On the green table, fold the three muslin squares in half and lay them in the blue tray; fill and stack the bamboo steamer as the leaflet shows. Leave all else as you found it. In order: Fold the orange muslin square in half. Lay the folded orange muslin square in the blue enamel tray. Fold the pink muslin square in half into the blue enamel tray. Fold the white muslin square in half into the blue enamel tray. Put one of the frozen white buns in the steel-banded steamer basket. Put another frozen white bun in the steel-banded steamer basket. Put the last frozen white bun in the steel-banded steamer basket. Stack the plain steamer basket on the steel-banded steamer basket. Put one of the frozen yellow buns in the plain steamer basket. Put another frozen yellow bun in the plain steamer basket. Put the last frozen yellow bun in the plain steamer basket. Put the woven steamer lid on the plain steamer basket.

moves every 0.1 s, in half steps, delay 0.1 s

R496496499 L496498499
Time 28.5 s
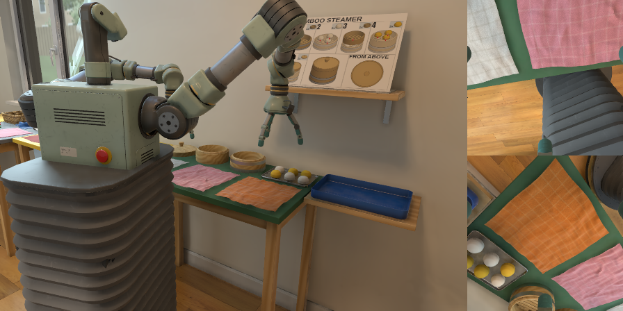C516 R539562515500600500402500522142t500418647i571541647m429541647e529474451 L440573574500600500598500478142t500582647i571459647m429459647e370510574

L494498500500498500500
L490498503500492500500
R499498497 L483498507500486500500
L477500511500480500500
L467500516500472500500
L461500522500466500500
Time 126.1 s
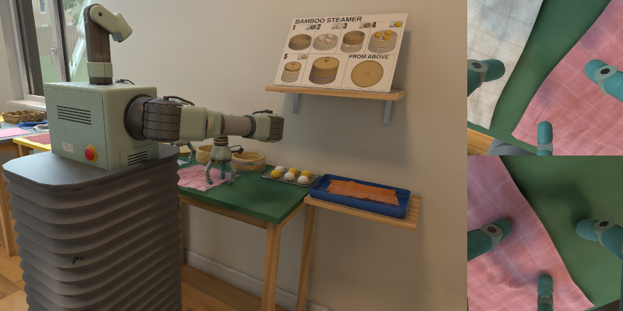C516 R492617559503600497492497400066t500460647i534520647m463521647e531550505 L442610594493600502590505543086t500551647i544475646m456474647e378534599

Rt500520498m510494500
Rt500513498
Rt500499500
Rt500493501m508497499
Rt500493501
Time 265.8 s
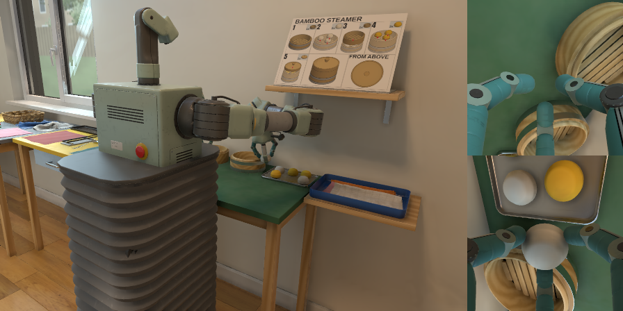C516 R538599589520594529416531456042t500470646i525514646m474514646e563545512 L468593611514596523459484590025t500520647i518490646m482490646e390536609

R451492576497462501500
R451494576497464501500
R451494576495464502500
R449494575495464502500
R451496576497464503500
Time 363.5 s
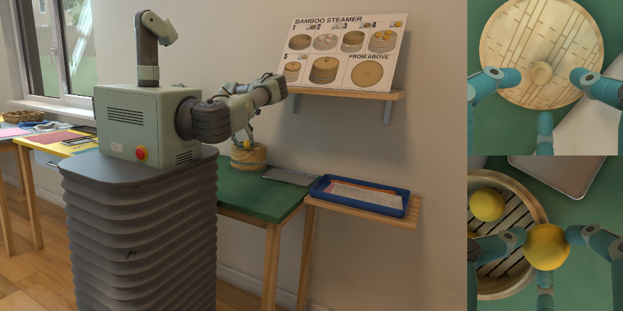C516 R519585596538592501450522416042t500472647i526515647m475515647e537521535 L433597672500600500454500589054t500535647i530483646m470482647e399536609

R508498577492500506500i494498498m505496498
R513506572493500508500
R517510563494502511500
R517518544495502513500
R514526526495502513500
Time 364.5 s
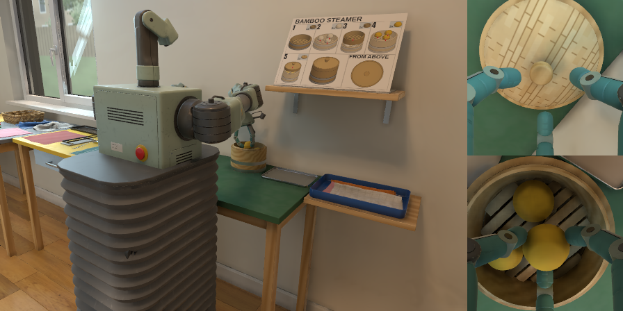C516 R521592613523597492446506416042t500472647i526515646m474515647e516530547 L433597672500600500454500589054t500535647i530483646m470482647e399536609

hold
hold
hold
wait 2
R503498492
hold
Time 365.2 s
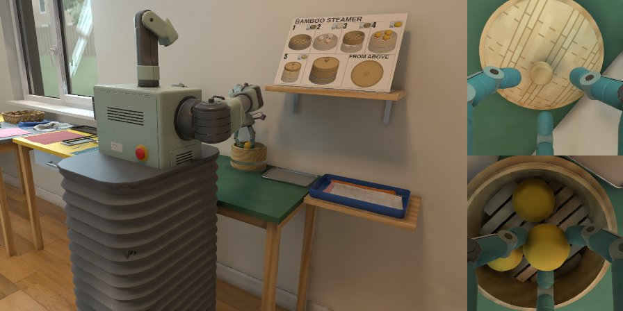C516 R521592613522597492446506416042t500472647i526515646m475515647e516531547 L433597672500600500454500589054t500535647i530483646m470482647e399536609

hold
hold
hold
R498506493500500506500
R499516491502502513500
R499524491502502518500
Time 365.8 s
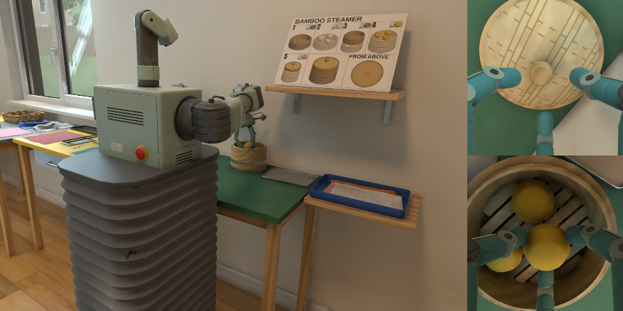C516 R521593613521597492446505416042t500472647i526515646m475515647e517531547 L433597672500600500454500589054t500535647i530483646m470482647e399536609

R499526491504502520500
R499522491504502518500
R498516493507502517500
R498512493506500513500
R498508493505500510500
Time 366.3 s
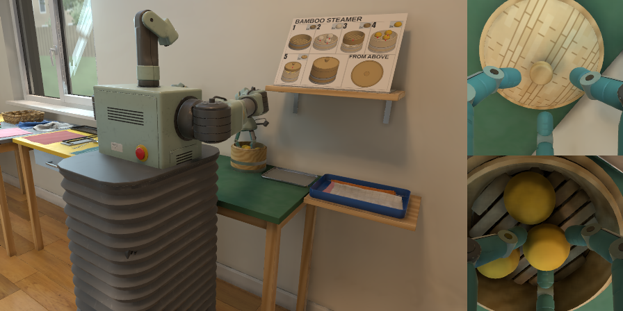C516 R520597613509599495445501417042t500472647i526515646m475515647e521534545 L433597672500600500454500589054t500535647i530483646m470482647e399536609

R498504493
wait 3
Rt500504499i496498499m504497499
Rt500501500i499499500m501499500
Rt500499500i501500500m499500500
Rt500498500i502501500m498501500
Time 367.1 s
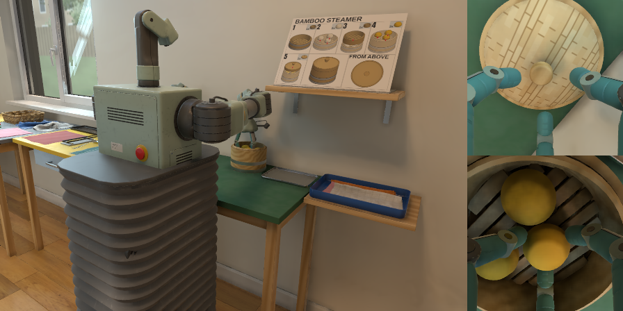C516 R520599612506600496445500417043t500471647i527515647m474515647e524536544 L433597672500600500454500589054t500535647i530483646m470482647e399536609

Rt500497500i503502500m497502500
Rt500496500i504502500m496502500
Rt500494500m496502500
hold
hold
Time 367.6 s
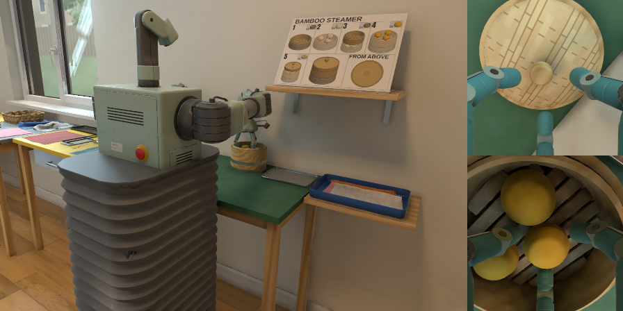C516 R520599612506600496445500417054t500465647i531518647m470518647e524536544 L433597672500600500454500589054t500535647i530483646m470482647e399536609

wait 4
R500496494
R500494494
R500492494
R499490496
R499492496
hold
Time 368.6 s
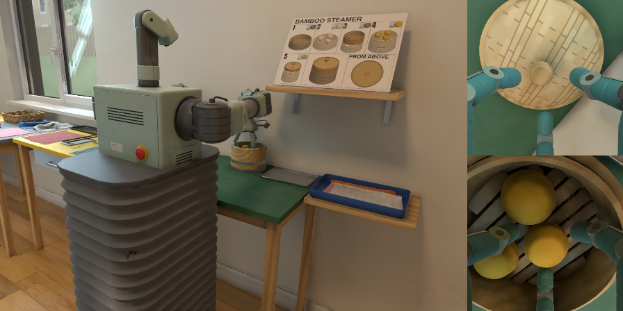C516 R520598612506600496445500417056t500464647i531518647m469518647e525535544 L433597672500600500454500589054t500535647i530483646m470482647e399536609

hold
hold
Rt500509502
Rt500507503
Rt500507503
Rt500510501
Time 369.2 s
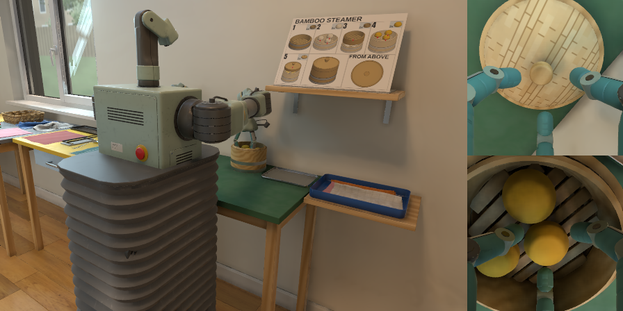C516 R520598612506600496445500417052t500470649i531518647m469518647e524535544 L433597672500600500454500589054t500535647i530483646m470482647e399536609

Rt500513499
Rt500514498
Rt500514497
hold
Rt500505498
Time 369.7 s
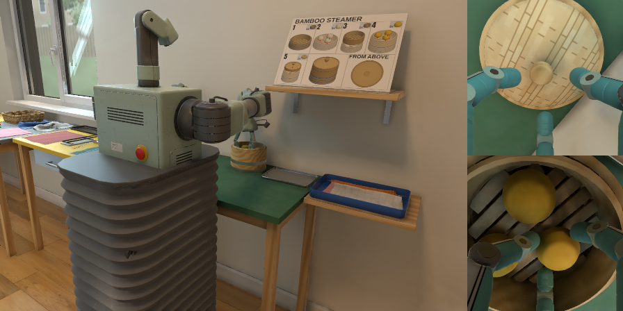C516 R520598612506600496445500417040t500487648i531518647m469518647e524535544 L433597672500600500454500589054t500535647i530483646m470482647e399536609

hold
hold
R500492494498500495500t500493501i491495500m509495500
R502488494496500488500t500478500i497499500m503498500
R501480496493498483500t500477500i501501500m499501500
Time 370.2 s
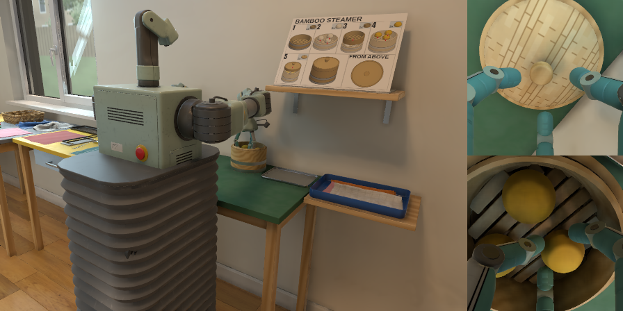C516 R520597612507600496445500417035t500488647i528516647m472516647e524535544 L433597672500600500454500589054t500535647i530483646m470482647e399536609

R501474496494498479500t500480499i504503499m496503499
R499468497495498477500
R501462496498498476500
R501458496500498475500t500499500
R501456492502498475500
